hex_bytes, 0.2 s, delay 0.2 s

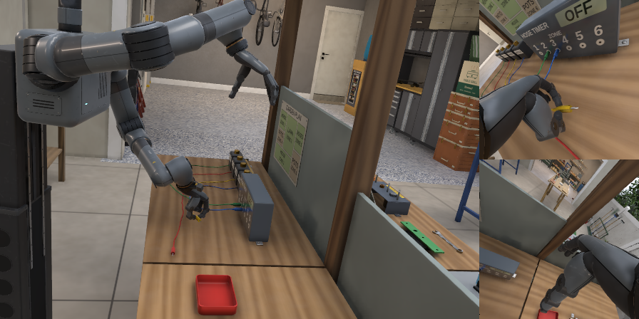R 62 194 1229, 0 100 0, 100 0 -5, 96, tips 17 -13 122, 29 106 123, 6 107 125, -18 107 121. L -72 669 1351, -3 99 -11, -55 -11 -83, 0, tips 16 -34 107, 25 -55 108, 6 -44 64, -13 -42 57. Base. Camera 705, 4 30 95, 99 -13 0

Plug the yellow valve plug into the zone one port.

8008008008008008000008008008008008008008008008008008008007D273C75B75A83664BFFF800800800800800800800800800800800800800800800
